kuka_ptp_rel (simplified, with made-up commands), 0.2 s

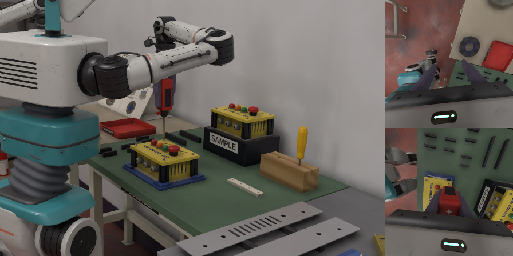R joints 105 34 -89 101 -76 96 -1, 436 -127 221, 0 0 -100, 94 -35 0, 42. L joints 110 71 -76 125 115 -112 -28, 315 300 279, 0 0 -100, 100 4 0, 84. Torso joints 398. Base. Camera -907 -1059 598, 82 50 -27, 53 -85 3

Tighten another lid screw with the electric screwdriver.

R: PTP_REL {A1 0.24, A2 -0.04, A3 0.48, A4 0.00, A5 0.14, A6 0.52, A7 -2.63}
R: GRIP(31.7)
L: PTP_REL {A1 0.03, A2 0.09, A3 0.03, A4 0.08, A5 0.04, A6 0.00, A7 0.00}
